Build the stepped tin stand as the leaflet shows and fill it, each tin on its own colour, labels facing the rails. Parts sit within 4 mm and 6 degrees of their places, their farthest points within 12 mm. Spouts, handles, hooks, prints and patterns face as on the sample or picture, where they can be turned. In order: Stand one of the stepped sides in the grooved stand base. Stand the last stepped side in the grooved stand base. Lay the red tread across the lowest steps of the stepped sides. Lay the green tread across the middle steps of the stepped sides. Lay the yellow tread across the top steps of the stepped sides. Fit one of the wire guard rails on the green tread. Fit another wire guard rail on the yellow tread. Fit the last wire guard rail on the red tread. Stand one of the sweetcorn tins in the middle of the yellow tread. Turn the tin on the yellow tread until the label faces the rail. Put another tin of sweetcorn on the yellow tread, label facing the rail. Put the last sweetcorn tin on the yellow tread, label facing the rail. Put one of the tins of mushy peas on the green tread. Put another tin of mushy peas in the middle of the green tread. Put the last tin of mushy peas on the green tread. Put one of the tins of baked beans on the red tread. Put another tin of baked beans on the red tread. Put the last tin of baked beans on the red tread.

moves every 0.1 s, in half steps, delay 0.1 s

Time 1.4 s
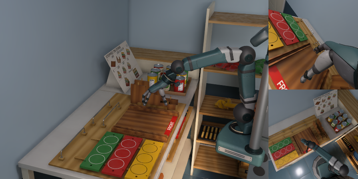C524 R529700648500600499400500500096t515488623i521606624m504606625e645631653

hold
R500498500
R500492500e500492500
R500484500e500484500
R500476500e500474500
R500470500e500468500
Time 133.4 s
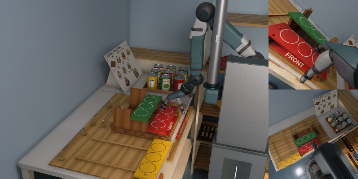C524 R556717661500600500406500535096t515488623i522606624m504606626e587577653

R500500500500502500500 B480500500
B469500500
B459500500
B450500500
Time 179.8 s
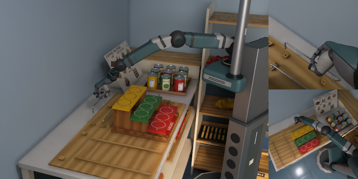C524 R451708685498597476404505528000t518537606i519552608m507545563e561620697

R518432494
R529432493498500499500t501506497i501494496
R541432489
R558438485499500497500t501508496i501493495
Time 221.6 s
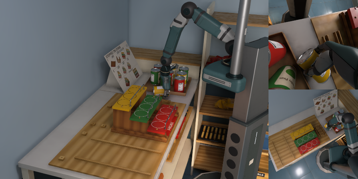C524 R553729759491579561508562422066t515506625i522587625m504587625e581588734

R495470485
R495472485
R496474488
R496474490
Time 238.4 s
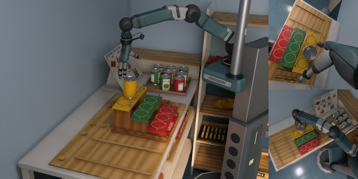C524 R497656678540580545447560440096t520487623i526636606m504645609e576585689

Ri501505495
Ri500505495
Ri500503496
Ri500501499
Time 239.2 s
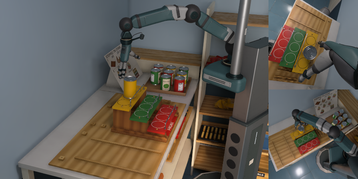C524 R497656678540580545447560440096t520487623i526641600m504645609e576585689

Ri500499501
Ri500499501
R500502500
R503520499
R503542499
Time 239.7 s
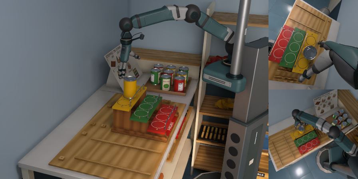C524 R497657678540580545447560440096t520487623i526639602m504645609e576585689

R503558499
R502564501
R500562500
R502560501
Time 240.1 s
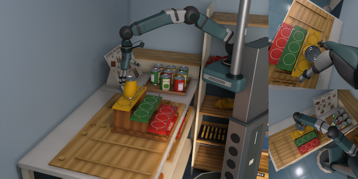C524 R498670678540580545447560441096t520487623i526639602m504645609e574588688

R503548503
R503532503
R503516503
R502506501
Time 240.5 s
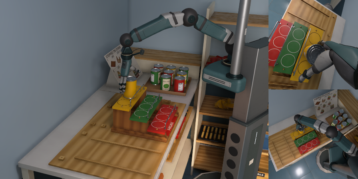C524 R498678678540580545447560440096t520487623i526639602m504645609e573590688

hold
hold
Rt499508501i499495505m500488508
Rt498517503i498495505
Rt498533504i498495505
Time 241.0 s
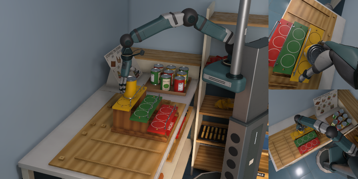C524 R498678678540580545447560440096t520491624i525637604m504638614e573590688

Rt501534504i499495505
Rt505533501i500495505
Rt503527497i500492506
Rt499529494i499488508
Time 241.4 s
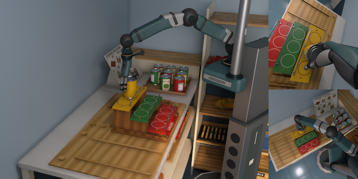C524 R498677678540580545447560440093t520525628i524631610m504633617e573590688

Rt499529492
Rt502529491
Rt503527491
Rt503527492i499490507
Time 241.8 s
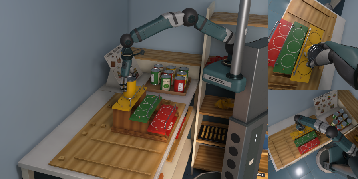C524 R498677678540580545447560440083t518534626i524629611m504633617e573590688

Rt502525492
hold
R500496500
R500490500
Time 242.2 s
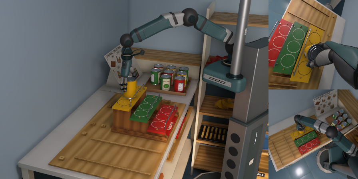C524 R498677678540580545447560440084t518533627i524631610m504633617e573590688

R499484502
R500480500
R500484500
R500490500
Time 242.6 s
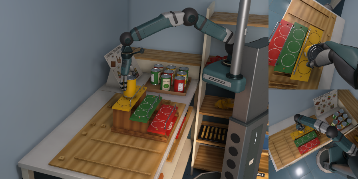C524 R498675678540580545447560440084t518533627i524631610m504633617e573589688

hold
R500496500
R501496498500502500500
R501496498500510500500
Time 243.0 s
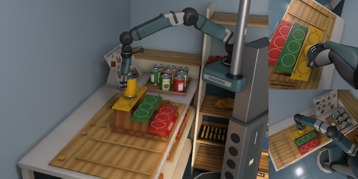C524 R498674678541580545447561441084t518533627i524631610m504633617e573589688

R503498499499520502500
R504498500499530502500
R505496498499536502500
R506496496500538500500
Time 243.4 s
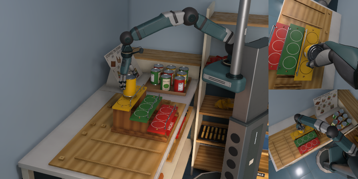C524 R499674677548580536436560452084t518533627i524631610m504633617e574589689

R504496495500538500500
R504496495499538502500
R504496495499538502500
R504498495499538502500
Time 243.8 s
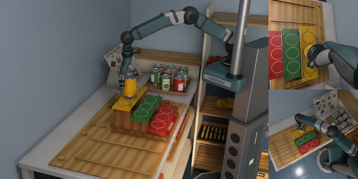C524 R500674676556580521425560472084t518533627i524631610m504633617e574587689

R504498495500538500500
R502496494500538500500
R502496494499538502500
R502496494499538502500
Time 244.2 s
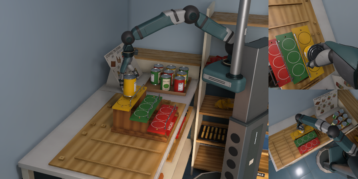C524 R501674674560580505420560494084t518533627i524631610m504633617e575586690

R502496496500538500500
R502498496500538500500
R500498494499538502500
R500498494499538502500
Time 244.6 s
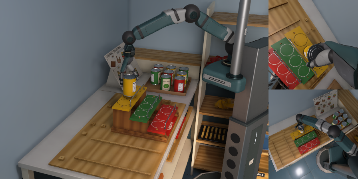C524 R501674672559580488422560516084t518533627i524631610m504633617e576585690

R500496494499538502500
R500496496499538502500
R500496496500538500500
R500496496500538500500
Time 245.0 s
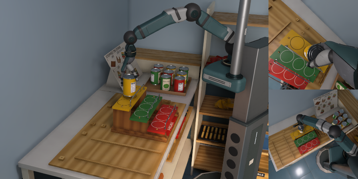C524 R500674670553580472430560538084t518533627i524631610m504633617e577583690

R498498495500538500500
R498498495499538502500
R500498496499538502500
R500496496499538502500
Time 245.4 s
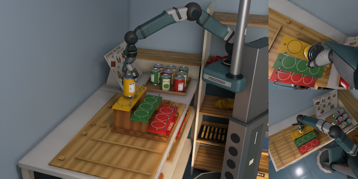C524 R500675669543580458443560556084t518533627i524631610m504633617e578582690

R497494497500538500500
R495496496500538500500
R495498496500538500500
R497498497500538500500
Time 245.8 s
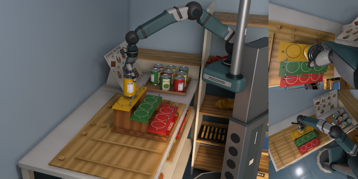C524 R498674667530580448461560569084t518533627i524631610m504633617e579581690

R497496497500538500500
R496496498501538503500
R496496498501538503500
R496496498500538500500
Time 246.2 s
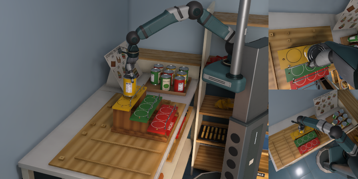C524 R497674666514580441481560578084t518533627i524631610m504633617e579580689

R496498498500538500500
R494498498500538500500
R496496500500538500500
R496496500500538500500
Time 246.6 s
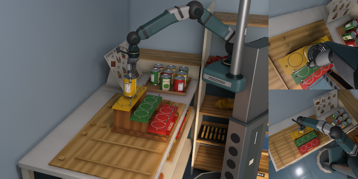C524 R495674666497580440504560580084t518533627i524631610m504633617e580580689

R496496500500538500500
R494498500500538500500
R496498500500536500500
R497498501500530500500
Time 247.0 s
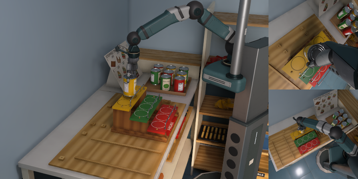C524 R493674666481580443525560576084t518533627i524631610m504633617e580580688

R497496501500524500500
R500496500500514500500
hold
hold
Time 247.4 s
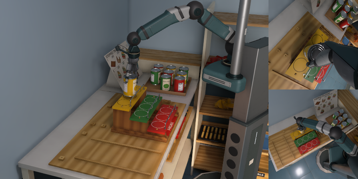C524 R492674666474580446534560572084t518533627i524631610m504633617e580580688

R501496503
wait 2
R500504500501502498500
R500512500501504498500
R500516500
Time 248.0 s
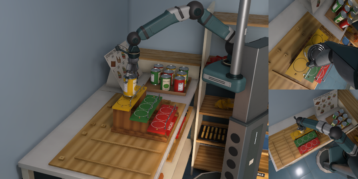C524 R492675666474580446535560572084t518533627i524631610m504633617e579581687

R502512501
hold
hold
hold
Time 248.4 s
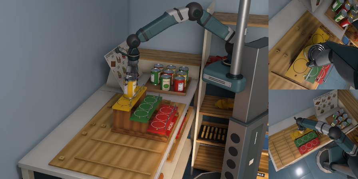C524 R492677666474580446535560572084t518533627i524631610m504633617e579582687

Rt500499500i501503497m500508495
Rt501480500i502506494m500509494
Rt505475499i503506494m500508494
Rt507469498i503510490m500506496
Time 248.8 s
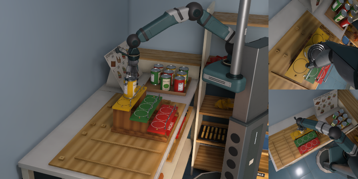C524 R492677666474580446535560572096t520518627i526635605m504642612e579582687

R500504500t502467495i501508492
Rt498475495i499504496
Rt497487497i499500500
Ri499500500
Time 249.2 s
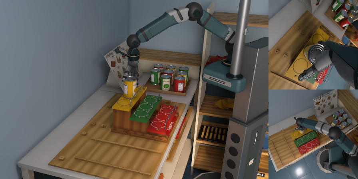C524 R492678666474580446535560572096t521485622i527642599m504646609e578582687

Rt499501500
Ri499500500
Ri500499500
hold
R500494500t500501501i500499500
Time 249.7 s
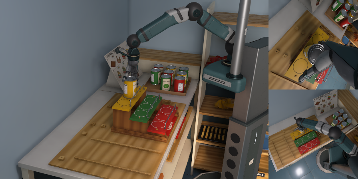C524 R492678666474580446535560572096t520486622i526641599m504646609e578582687

R502468501
R504442506
R517436533500496500500i500501500
R530446562500492500500
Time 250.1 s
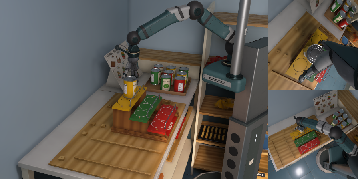C524 R493670667474580446535560572096t520487623i526641599m504646609e582577689

R542472587500488500500
R548496598500486500500
R551512601500486500500
R549518601500486500500
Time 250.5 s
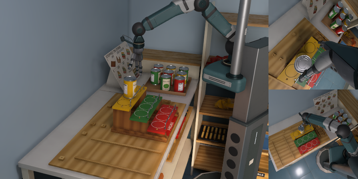C524 R502665685478580444528560575096t520487623i526642599m504646609e590568698

R549522601500486500500
R551522601501488498500
R551522601501488498500
R549522601500486500500
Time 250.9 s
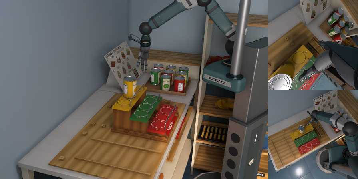C524 R513670706484580442521560577096t520487623i526642599m504646609e595565707

R549522601500486500500
R549522601500486500500
R549522601500488500500
R549522601500488500500
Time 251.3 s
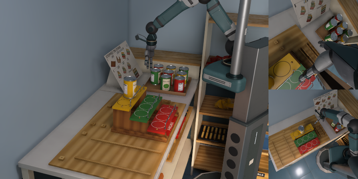C524 R524674727490580441513560579096t520487623i526642599m504646609e598564716

R549522601500486500500
R548522598500486500500
R550522599500486500500
R549522601500486500500
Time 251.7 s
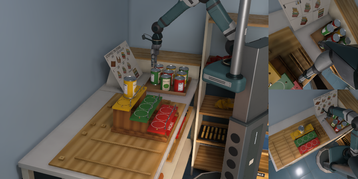C524 R534679748496580440505560580096t520487623i526642599m504646609e601565725

R549522601500488500500
R549522601500488500500
R547522600500486500500
R549522601500486500500
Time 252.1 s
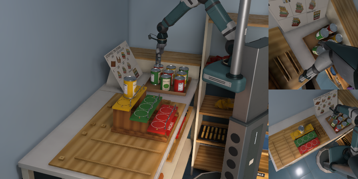C524 R545684769502580440498560580096t520487623i526642599m504646609e602569737

R549522601500488500500
R549522601500488500500
R547522600502486501500
R548522598502486501500
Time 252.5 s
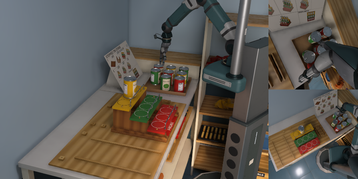C524 R556688791508579440490561579096t520487623i526642599m504646609e605576749

R548522598500486500500
R549522601500486500500
R549522601502486501500
R546522597502488501500
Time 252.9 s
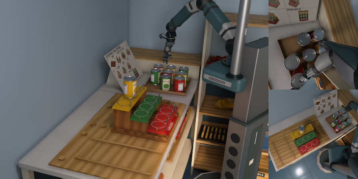C524 R566693812514580441482561577096t520487623i526642599m504646609e608585761

R540518581500490500500
R530514562500492500500
R517508533
R505502509502498501500
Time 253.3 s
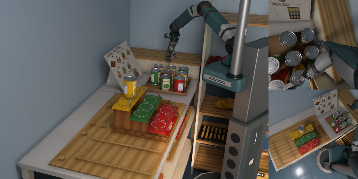C524 R575697827518579442477561576096t520487623i526642599m504646609e611594768

hold
R498500499
R499504502
R500522500500502500500
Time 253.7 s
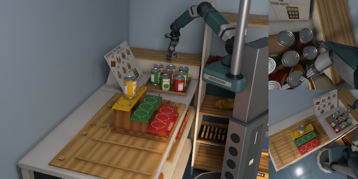C524 R575697828518580443476560576096t520487623i526642599m504646609e611594768

R500542500
R498558499500502500500
R500562500
R501564498500502500500
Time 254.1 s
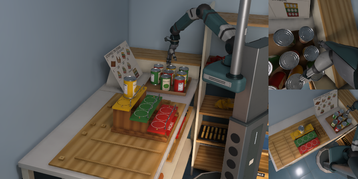C524 R574706828517580442477560576096t520487623i526642599m504646609e610600771

R501562498
R501550498
R502534496
R502516496
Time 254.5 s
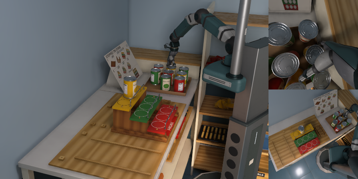C524 R575717828517580442478560576096t520487623i526642599m504646609e608607773

hold
hold
Rt500507502i499494506m500492506
R500500500t498511502i498492508m500490507
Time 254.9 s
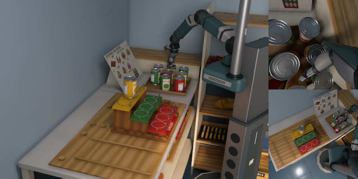C524 R575719827517580442478560577096t520488623i526640601m504644611e608607773

Rt498524504i498493507m500491506
Rt498534503i498494506m500494503
Rt501534502i499493506
Rt504533498i499491507
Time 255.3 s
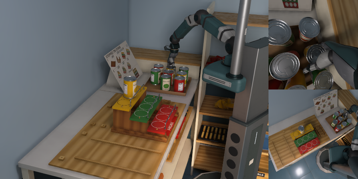C524 R575719827517580442478560577095t518522628i524631610m504633617e608607773

Rt505526496i499489508
Rt504526494i499488507
Rt504526494i499488508
Rt503526492
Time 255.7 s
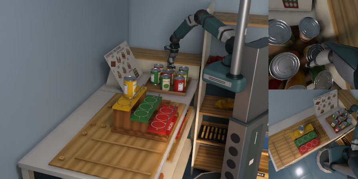C524 R575719827517580442478560577085t521531627i523629612m504633617e608607773

Rt501526492
Rt500529491
R501498498t499528491
R500486500
R500468500
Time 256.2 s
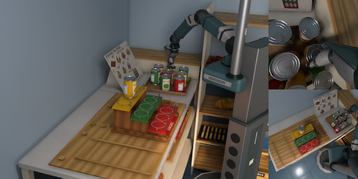C524 R575719827517580442478560577085t518531627i524629612m504633617e608606773

R499440502
R500416500
R500404500
R500404500
